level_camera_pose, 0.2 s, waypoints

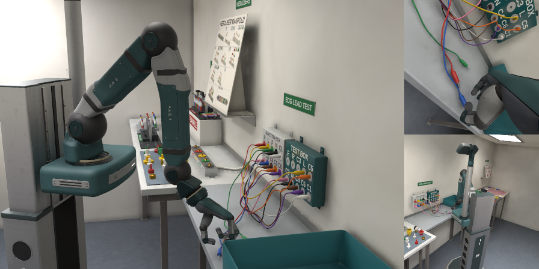R 50 551 1046, 2 94 -33, 100 0 6, 11, tips 18 28 107, 17 65 108, 7 44 74. Base. Camera 575, 0 22 98, 100 0 0
R512638511502594467600500506011t500500500i500500500m500500500 B500500500

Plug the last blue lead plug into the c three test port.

R513640511502594467600500506012t501500500
